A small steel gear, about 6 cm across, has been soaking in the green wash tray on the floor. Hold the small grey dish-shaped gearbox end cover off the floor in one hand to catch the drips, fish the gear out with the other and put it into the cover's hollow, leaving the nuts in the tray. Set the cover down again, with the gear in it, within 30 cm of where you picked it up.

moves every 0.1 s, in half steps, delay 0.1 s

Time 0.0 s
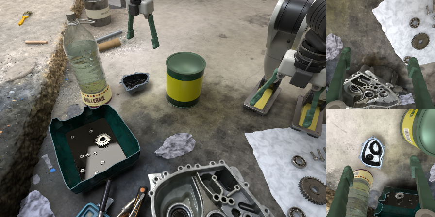C545 R477603448500600500582500443124e521486494 L579602347500600500582500443124e668525342

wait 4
L488492484
L474484464
L458476440
L447472426
L438464412
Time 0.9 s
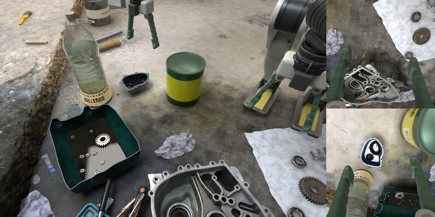C545 R478603448500600500582500443124e521486494 L573598338500600500582500443124e660524340

L434462407
L435462409
L441464417
L453472434
L467480454
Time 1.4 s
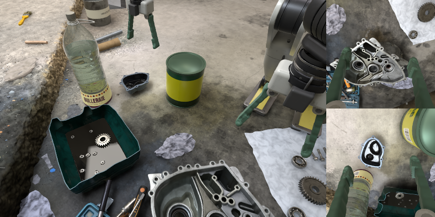C545 R478603448500600500582500443124e521486494 L557589315500600501582500443124e642519334

L484490475
hold
hold
hold
R500504500 L500504500
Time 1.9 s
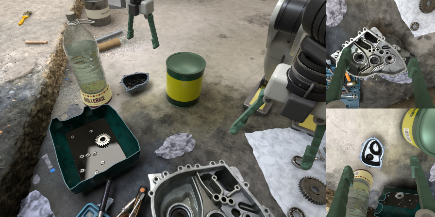C545 R477603448500600500582500443124e521486494 L554587311500600500582500443124e640518332

R501516502e494508501 L501516502e502518499
R501530502e489520501 L501532502e501538497
R503544501e488532499 L503548501e502550495
R500552500e491536495 L499552498e499548494
R500550500500500500500e493538494 L499550498500500500500e499546494
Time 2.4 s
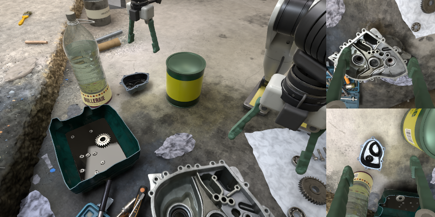C545 R478611448500600500582500443124e519492493 L554595311500600500582500443124e640527332

R499544498e493536494 L500544500e501544493
R499540498e495532498 L499538498e501542493
R499542498e496532497 L499540498e500540496
R499542498e497532495 L499542498e500536496
R497540499e497530495 L500540500e501532497
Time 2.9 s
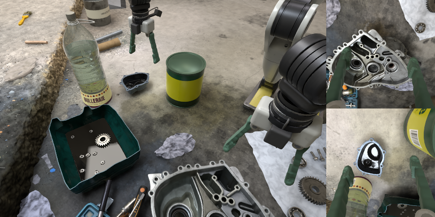C545 R478624448500600500582500443124e517501492 L554608311500600500582500442124e640538330

R498536501e498526496 L500534500e501528497
R500528500e497520499 L500528500e502526499
R503516501e498510501 L500518500e502516499
Le501506502
hold
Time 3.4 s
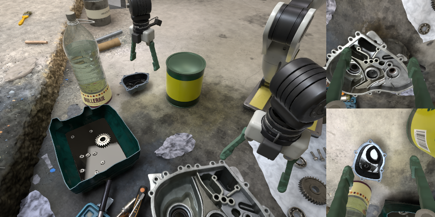C545 R478630448500600500582500443124e517506492 L554614311500600500582500443124e640543330

hold
hold
R497502504499488503493
R496506506497476504478
R496508511497462504500
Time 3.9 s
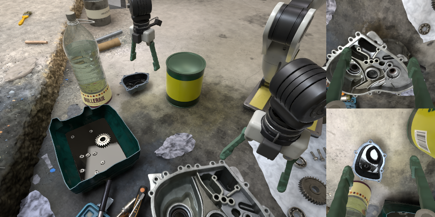C545 R477630449499600499586501450120e516504492 L554614311500600500582500443124e640543330

R494510516498450505464
R493510519497440508500
R493510519495436509476
R493512519495436509500
R492512517495434509480
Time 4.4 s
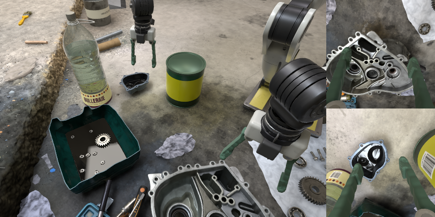C545 R476633453495600495600505495070e512498494 L554614311500600500582500443124e640543330

R492512520495434509500
R493512519495434509481
R493512519495434509500
R493512519497434508485
R493512519497434508500
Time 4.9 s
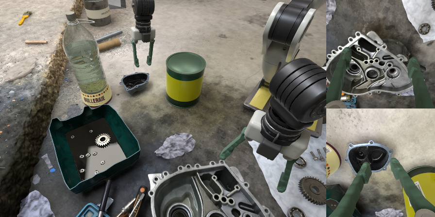C545 R474637458493599487580514558036e506493494 L554614311500600500582500443124e640543330

R492510517495434509500
R493512519494436507500
R493512519497436508500
R495512518497438508500
R495510518496444506500
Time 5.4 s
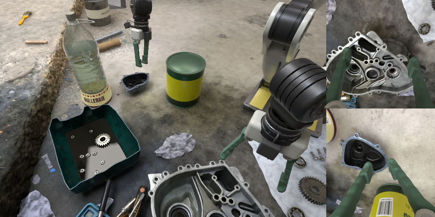C545 R472640463496598480533521592033e501492490 L554614311500600500582500443124e640543330

R495506513496456506500
R497504508497470504500
R500504504501484502500
hold
R500500500500500500500
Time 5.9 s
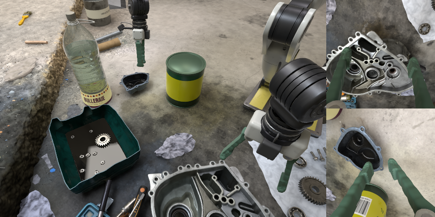C545 R471641465499597477508523597033e499493488 L554614311500600500582500443124e640543330

hold
hold
R498522496
R499544489
R501560484500502500500
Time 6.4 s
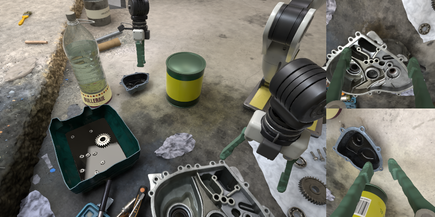C545 R471644464498597477509523597033e500498486 L554614311500600500582500443124e640543330

R499564485501502502500
R500560487
R501552488
R499530494
R498510496
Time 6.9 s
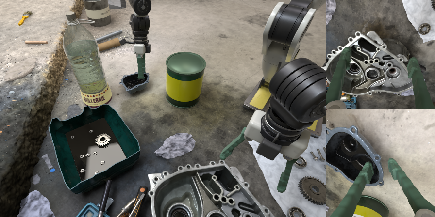C545 R471659460498597477510523597033e504513476 L554614311500600500582500443124e640543330

R498500501
R500500500500502500466
hold
hold
hold
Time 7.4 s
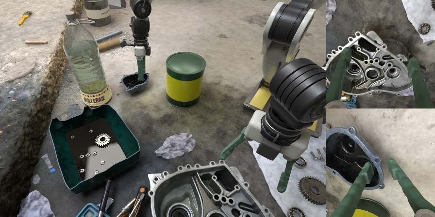C545 R471659461498597477510523597024e504513476 L554614311500600500582500443124e640543330

hold
hold
hold
hold
hold
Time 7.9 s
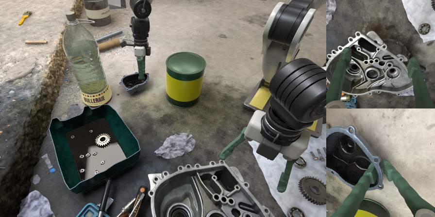C545 R471660461498597477510523597007e504513476 L554614311500600500582500443124e640543330

hold
R500498500
hold
hold
R500480500 L485490514502500504475
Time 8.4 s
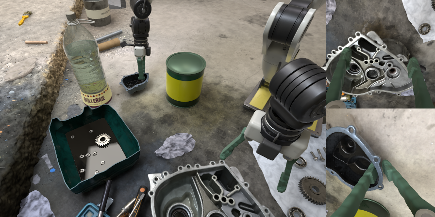C545 R471659461498597477510523597007e504513476 L554614311500600500582500443124e640543330

R500466500 L472480524503498507500
R497472499 L476484520503498507500
R501488497
L500500500
hold
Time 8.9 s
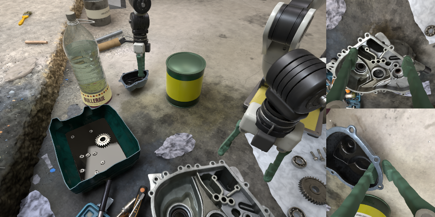C545 R471655460498597477510523597007e502508480 L549611314496600502582504443099e639543332

Le499498489
R500498500 L500500500
hold
Le492498493
hold
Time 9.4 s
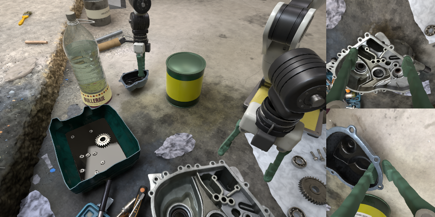C545 R471655460498597477510523597007e503508480 L550611314496600502582504443099e639542330

Le489496492
hold
Le486494489
R504486494499498503500 L486490513504500503460
R509460478 L455470537509498509460
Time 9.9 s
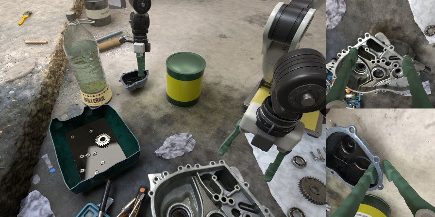C545 R471655460498597477510523597007e502507481 L549611314496600502582504443099e636541328

R510450471498496501500 L446462545510498513460e469488519
R504468480 L466476527506500508460e474488501
L492496506501500502468e485492487
Le490494483
Le487492482
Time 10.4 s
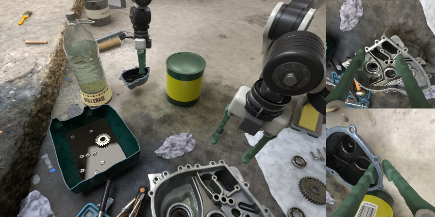C545 R473648456498597477508523597007e500501485 L541606321490599506582512444056e630539328

R500498500 L500500500e486492480
Le485490478
Le485490478
R502496495 L496496502503500501478e484488476
R514486465498496501500 L472480524505500506500e479488492
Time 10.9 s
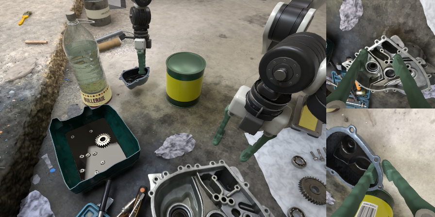C545 R473648456498597477508523597007e500500485 L541606321489599507582513445056e627536322

R529476426499492503500 L443462547510498513500e474488510
R538470407499490503500 L438458551511498515500e476490516
R540470403498490501500 L454468538508498512500e482490504
R540470403497490499500 L475482521e490494498
R540472403498488501500 L493494508502500504500e497498499
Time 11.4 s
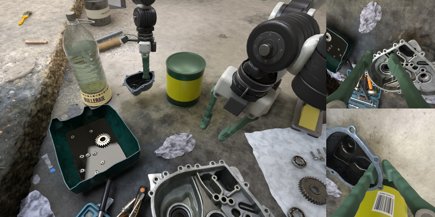C545 R481642436498597478501522597007e498498484 L529598331480597513581524447034e622534324

R540472402498488501500 L499500503
R540470403498490501500
R538470402498490501500
R540472403497488499500
R540472402497488499500
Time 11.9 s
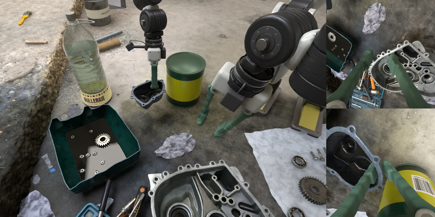C545 R493634408500598478489522597007e497504479 L529597331479597513581525447034e622534323

R538470402496490502500
R540470403496490502500
R540472403498490501500
R538472402498488501500
R539470404498488501500
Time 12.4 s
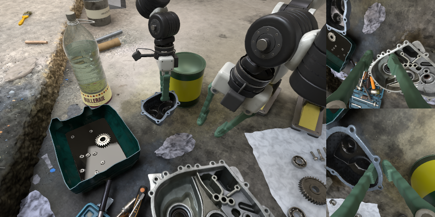C545 R502627384501598478481522596007e498515468 L529597331479597513581525447034e622534323

R540470403498490501500
R539470404498490501500
R536474412498490501500
R531476421498492501500
R525480437497492499500
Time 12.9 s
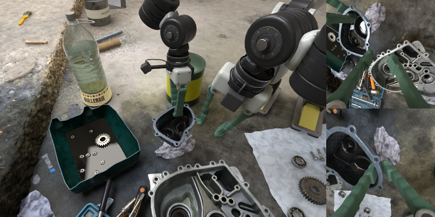C545 R512620360502597478472522593007e500528449 L529597331479597513581525447034e622534323

R518484454
R509492476
R503496492500500500500
hold
hold
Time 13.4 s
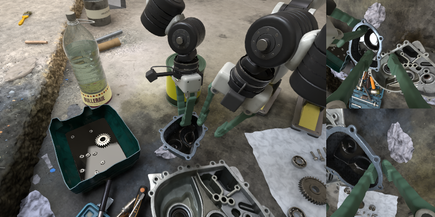C545 R516618352503598478469522593007e501530443 L529597331479597513581525447034e622534323

hold
hold
R502498499
hold
hold
R500498500
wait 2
L497516504502500499500
R500498500 L494534505504500498500
L492548506505498496500
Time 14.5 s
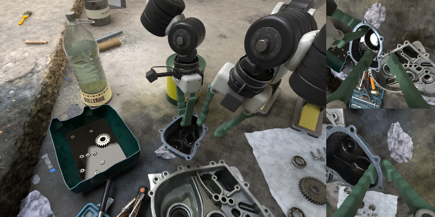C545 R516618352503598478469522593007e501530443 L529600332479597514581525447034e622533322

L488554508
L489554510503500501500
L490552507
L491546509
L492538506
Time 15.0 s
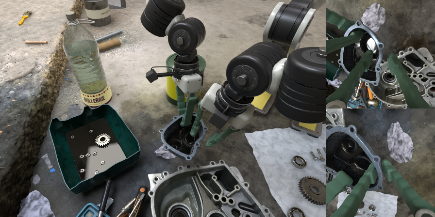C545 R516618352503598478469522593007e501530443 L526615334481597516582525448034e619531318

L495522503500500500500
hold
hold
L503500501500500500466
hold
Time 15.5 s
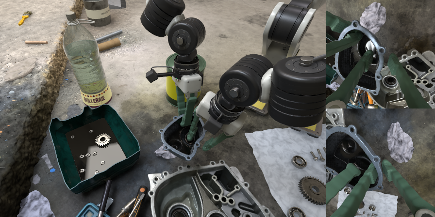C545 R516618352503598478469522593007e501530443 L525618334481597516582525448034e618530318

hold
hold
hold
hold
hold
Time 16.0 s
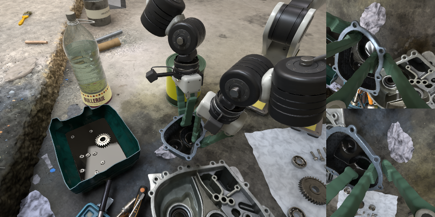C545 R516618352503598478469522592007e501530443 L525618335481597516582524448007e618530318

hold
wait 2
R500500500500500500521
hold
hold
L498498501
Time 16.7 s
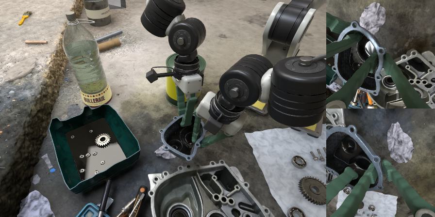C545 R516618352503598478469521593017e501530442 L525618334482597516582524448006e618530318

R501500502
hold
R500488504
R500466509
R497444517500502500500
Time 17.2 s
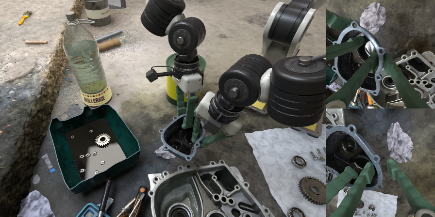C545 R516615353503598478469522592028e500529444 L525618335482597516582524448006e617530319

R493428523499506498500
R484442532497520495503e472468529
R468480540496542491500e486466560
R458510542493558490504
R454520544490566489500
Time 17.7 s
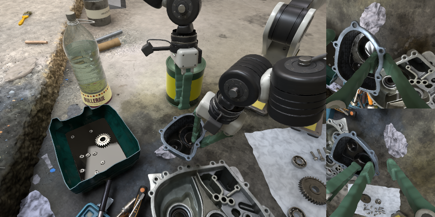C545 R510606361501597474496526596032e496522455 L525618335482597516582524448006e617530318

R451522545490570487503
R448524545490570487500
R448524540489570490505
R446524535489570490500
R443526529490568489510
